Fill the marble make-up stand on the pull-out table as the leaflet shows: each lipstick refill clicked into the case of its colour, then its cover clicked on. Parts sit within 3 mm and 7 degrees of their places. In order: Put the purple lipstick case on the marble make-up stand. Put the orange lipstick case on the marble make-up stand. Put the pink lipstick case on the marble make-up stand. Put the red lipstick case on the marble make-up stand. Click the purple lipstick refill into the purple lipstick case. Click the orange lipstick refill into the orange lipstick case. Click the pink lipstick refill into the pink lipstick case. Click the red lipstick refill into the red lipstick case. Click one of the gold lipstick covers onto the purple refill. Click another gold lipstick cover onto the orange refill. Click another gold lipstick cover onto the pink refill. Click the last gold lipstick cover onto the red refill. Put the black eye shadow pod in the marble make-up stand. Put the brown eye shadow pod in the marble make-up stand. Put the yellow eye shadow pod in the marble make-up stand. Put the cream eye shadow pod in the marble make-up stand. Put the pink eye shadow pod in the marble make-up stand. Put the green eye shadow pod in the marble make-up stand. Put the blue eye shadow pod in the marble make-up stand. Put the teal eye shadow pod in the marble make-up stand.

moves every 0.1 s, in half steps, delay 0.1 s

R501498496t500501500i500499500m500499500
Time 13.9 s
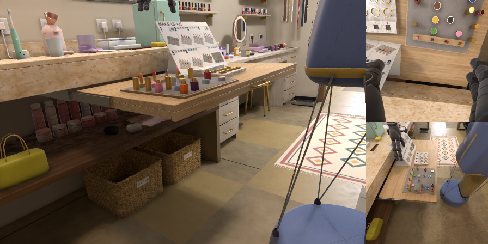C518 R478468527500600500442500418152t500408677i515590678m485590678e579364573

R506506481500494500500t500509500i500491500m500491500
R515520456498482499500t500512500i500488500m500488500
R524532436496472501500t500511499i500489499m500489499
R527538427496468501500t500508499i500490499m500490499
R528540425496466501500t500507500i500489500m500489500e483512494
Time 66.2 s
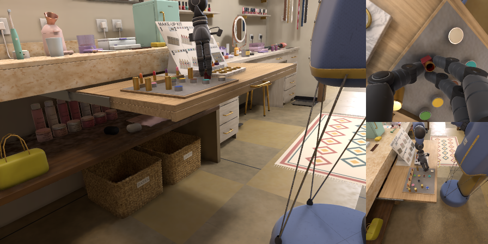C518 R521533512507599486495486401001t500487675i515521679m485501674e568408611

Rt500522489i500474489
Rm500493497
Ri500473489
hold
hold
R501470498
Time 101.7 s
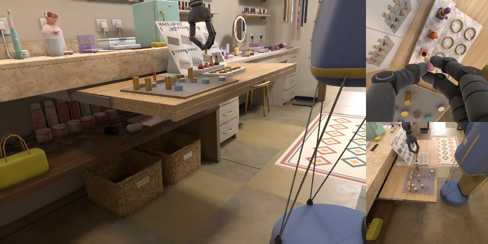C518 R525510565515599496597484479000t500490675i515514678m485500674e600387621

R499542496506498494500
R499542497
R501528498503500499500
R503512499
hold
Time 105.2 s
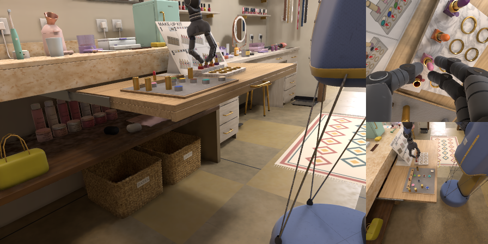C518 R524521565518598497596482480017t500480676i515522678m485517677e593393622

R495434490t500498501m500504501
R484444478
R464460458500502500500
R443476438
R432490426500500500500e427494448
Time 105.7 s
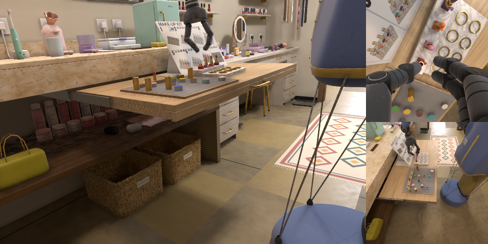C518 R515510554518598497596482479019t500478677i515520678m485520678e588386614

R428496421501500503500e424498445
R428500419e426506445
R430504419e426512445
R430504421499502504500e428514444
R426504420e429514440
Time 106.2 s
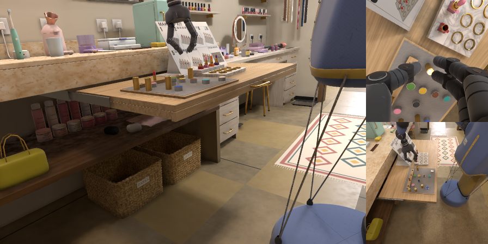C518 R495511533516599497596483478019t500478677i515520678m485520678e567387597

R430506421
R428504419
R428506421499500504500
R429510423
R435518429501500504500e445522431
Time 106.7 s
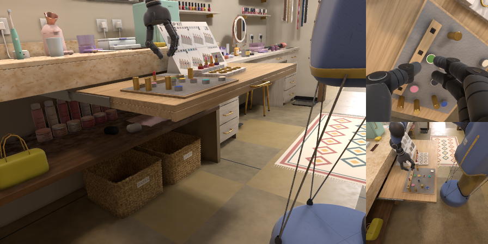C518 R475514511516599497596484478019t500478677i515520678m485520678e549391578

R444526435
R462532456
R484530480
R496520494499502504500
hold
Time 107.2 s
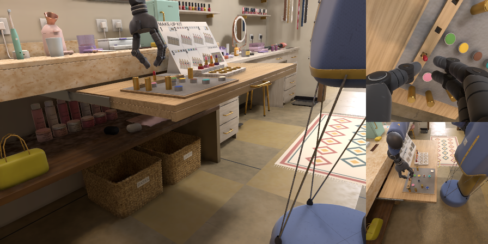C518 R468521504514599497596486478019t500478677i515520678m485520678e541397568

hold
hold
R501516496
R501534496
R501540496
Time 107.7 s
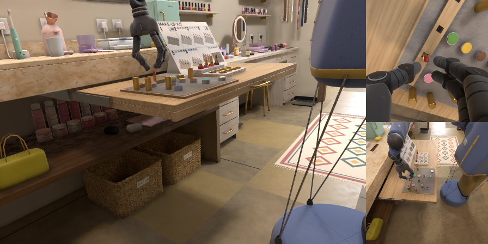C518 R468526503514599496596486478019t500478677i515520678m485520678e540400569

R501536498
R501526498
R501516496
R503508497
hold
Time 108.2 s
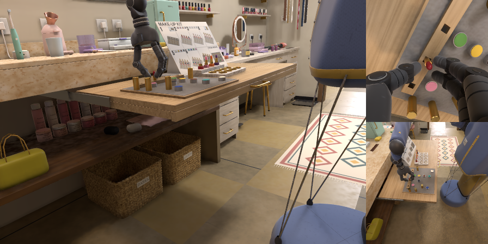C518 R468531503513599496596486478019t500478677i515520678m485520678e538404569

hold
hold
R499498497t500506500i500495500m500496501
R498498499
Rt500506500i500495500m500495500
Rt500506500i500495500m500494500
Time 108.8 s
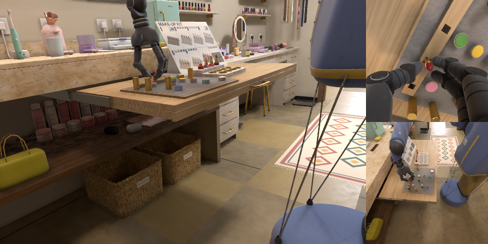C518 R468531504513599496596486478010t500484677i515516678m485516678e538404569

Rt500505500i500495500m500494500
Rt500503500i500498500m500495500
Rt500500499i500500499m500494499
Rt500507497i500494498m500496498
Rt500517492i500486494m500490495
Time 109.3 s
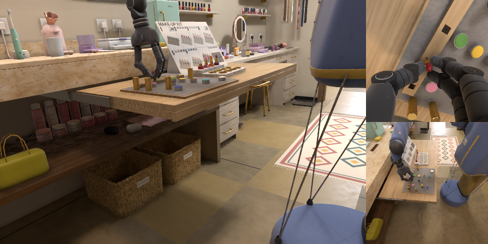C518 R468531504513599496596486478002t500487677i515515678m485508678e538404569

Rt500525487i500479491m500485492
R501492496t500524486i500477489m500485492
R501466496t500522488i500476489
R501436498m500490495e512462489
R506420502
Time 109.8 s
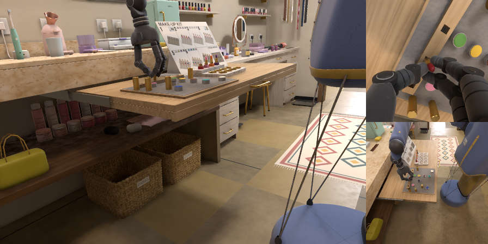C518 R468527504513599496596486478000t500491675i515515678m485501674e540400569

R512418508
R531428527
R550442546
R565462562
R574478569498498499500e562478572
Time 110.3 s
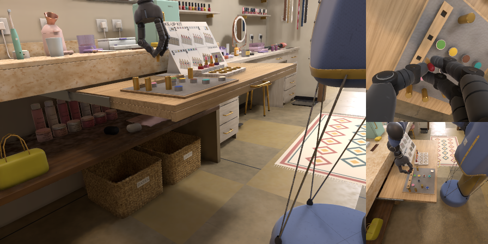C518 R478508513513599496597487478000t500491675i515515678m485501674e552389580

R579486573
R579490573
R577492572
R577494572e572494567
R577494572501498498500t500521489i500475488e574494563
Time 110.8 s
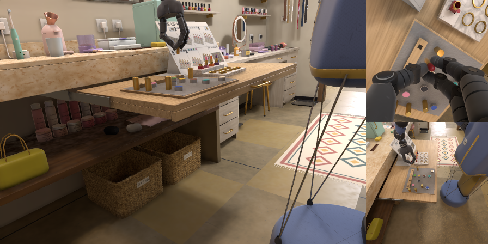C518 R496506532512599495597487479000t500491675i515515678m485501674e573385601

R577494572e576500564
R574500569e574506561
R566508560e565510552
R547518541501500498500e540514537
R526524522e518516523
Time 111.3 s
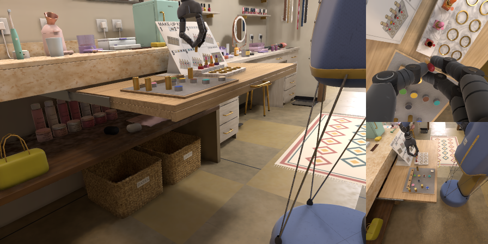C518 R516507551512599495597487479000t500491675i515515678m485501674e591386616

R509516505
hold
hold
R503496499
hold
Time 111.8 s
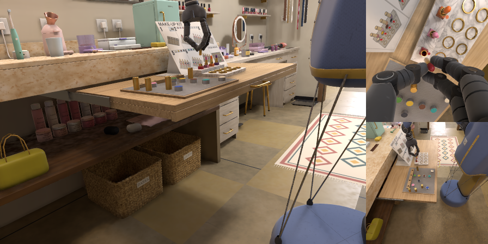C518 R518510553513599496597487479000t500491675i515515678m485501674e592387617

hold
R497520497504498493500
R492542497506498487500
R491544497506500489500
R497530497
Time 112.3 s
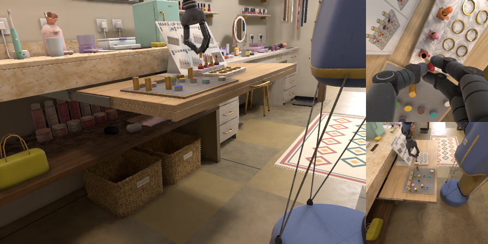C518 R517516554519598498596481480000t500491675i515515678m485501674e583390613

R503512499
hold
Rt500520490i500474488
hold
hold
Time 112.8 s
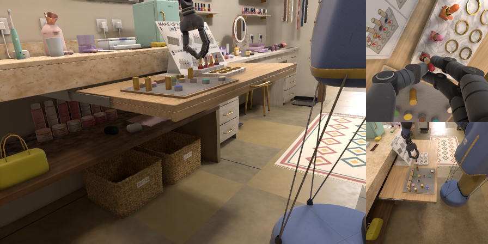C518 R517519554519598499596481479000t500491675i515515678m485501674e583391613

hold
R501500496499500502500
R501504496
R501510496
R501514496
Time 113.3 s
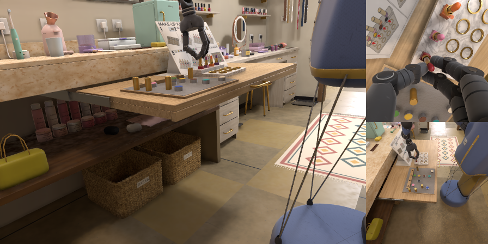C518 R517521553519598499596481480000t500491675i515515678m485501674e583392614

R501518498e493510502
R501518498
R501516498
R501514498i500473487
R501512498
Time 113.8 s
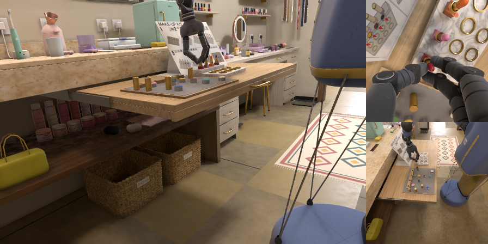C518 R516525553519598499596481479000t500491675i515515678m485501674e581394614

R501514496
R503514497
R501508498t500523487i500477490
R501494498
R503480497
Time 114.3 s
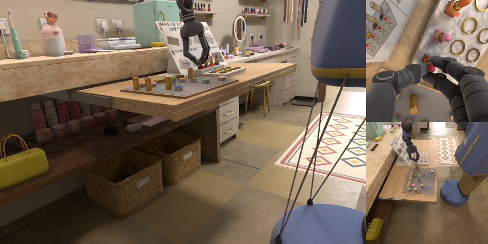C518 R516526553519598499596481479000t500492675i515515678m485501674e580395614

R503480497
hold
hold
hold
R497498503t500518490i500489495m500488494
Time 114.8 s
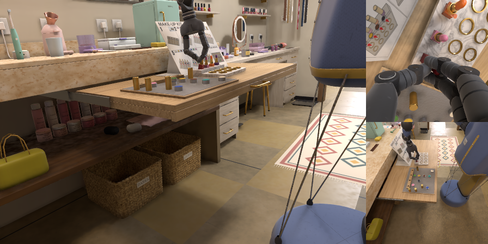C518 R517523553519598499596482480000t500496673i515503674m485503674e582394614

R494500511
R495502509
R497504503i500488494m500487494
R500504500
R501504498
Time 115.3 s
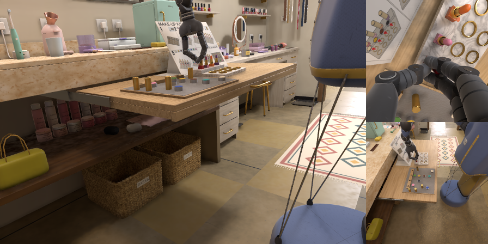C518 R515525556519598499596481479000t500497673i515504675m485503674e581395615

Rt500518489
hold
hold
Rm500511502
hold
Ri500487494m500512502
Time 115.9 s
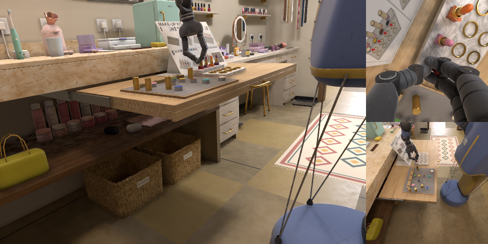C518 R515525556519598499596482480000t500499672i515505675m485509675e581395615

Rm500514503
Rm500514503
Rm500514503
Rm500515502
Rm500515502
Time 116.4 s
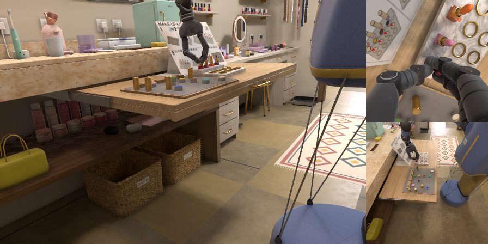C518 R515525556519598499596482480000t500500672i515506675m485526678e581395615

Rm500507501
Rm500498500
Rm500494499
Rm500494499
Rt500494501i500511503m500488499
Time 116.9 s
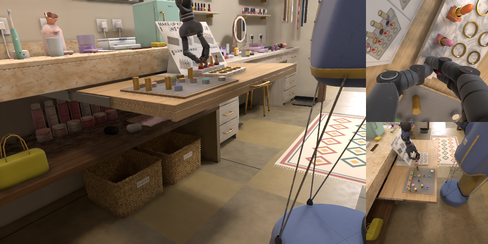C518 R515525556519598499596482480000t500500672i515506675m485528678e581395615

Rt500474504i500519503m500495499
Rt500478504m500497500
Rt500481503m500501500
hold
Ri500501500
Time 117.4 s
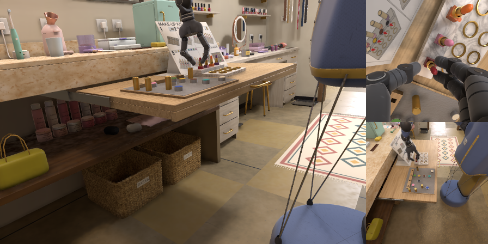C518 R515525556519598499596482480026t500475676i515524678m485523678e581395615

hold
Rt500501500i500499500
hold
R503498497
R506498496
R508498496
R508498496e504498501
hold
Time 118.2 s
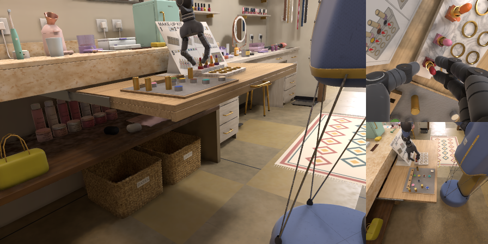C518 R517525555519598499596482480026t500475676i515523678m485523678e582394615

R503496497
hold
hold
R499468497
R499440496
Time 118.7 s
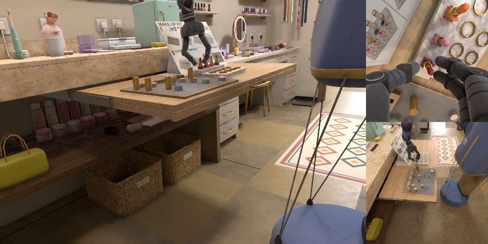C518 R517521555518598498596482480025t500475676i515523678m485523678e583393615

R498434489
R493444477500500500500
R481458451499500502500e484478473
R473474425501500503500e463484464
R468488409501500503500e447496457
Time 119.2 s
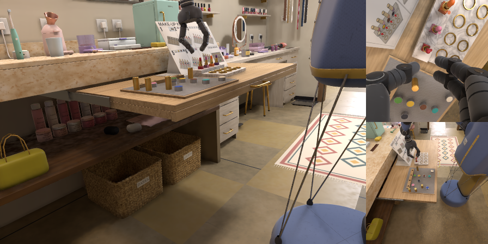C518 R513510546517599499596483479025t500475676i515523678m485523678e581386608

R464496401499500504500e443502455
R464502401498502506500e442506453
R463502403500502506500
R463502399
R463502399499500504500
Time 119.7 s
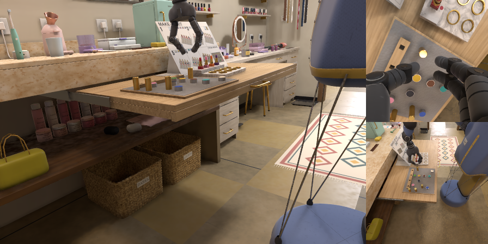C518 R502511516513599499597487479025t500475676i515523678m485523678e564386593

R464504401500500506500e445510443
R463504403500500506500e447508438
R464502399498500506500e448510436
R464504401498502506500e450514435
R464506401500502506500
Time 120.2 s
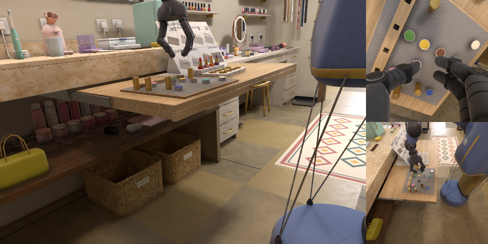C518 R493512492509600499597491478025t500475676i515523678m485523678e549388574

R463512403500500506500
R467522411500500506500
R473530423
R483534450499500504500
R493532477e482522485
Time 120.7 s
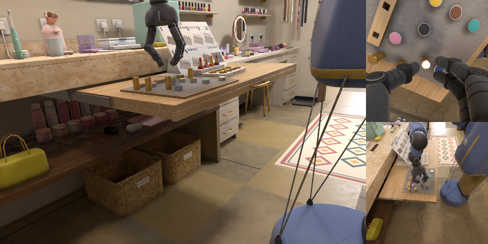C518 R485519471506600499597494478025t500475676i515523678m485523678e538394557

R498520493
hold
hold
hold
R503520499
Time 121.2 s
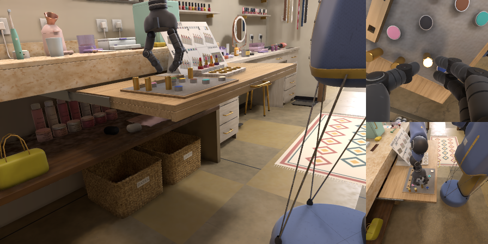C518 R484522470505600499597495478025t500475676i515523678m485523678e537395557

R503542499
R500542500
R501530498
R503514497
hold
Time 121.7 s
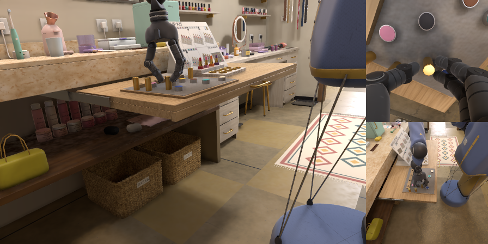C518 R484531470505600499597494478025t500475676i515523678m485523678e534401557

hold
hold
Rt500503500i500496500m500496500
Rt500504500i500495500m500495500
R501498498i500495500m500495500
Rt500504501i500495500m500495500
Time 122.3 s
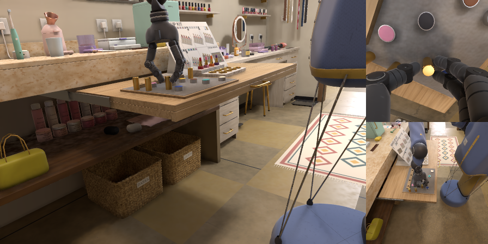C518 R484531470505600499597495478018t500479676i515519678m485519678e534401557

Rt500504501i500495500m500495500
R501498498t500504500i500495500m500495500
Rt500500499i500495500m500499500
Rt500510496i500493497m500493497
Rt500520491i500486494m500485494
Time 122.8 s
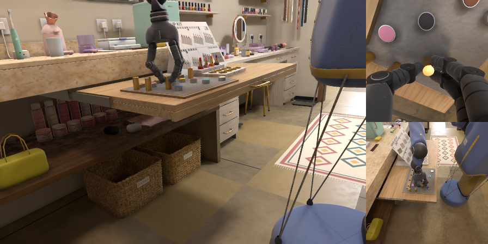C518 R484531470505600499597495478013t500480677i515515679m485516679e534401557

Rt500524489i500484492m500482492
Rt500518492i500488495m500486494
Ri500487495m500485494
hold
hold
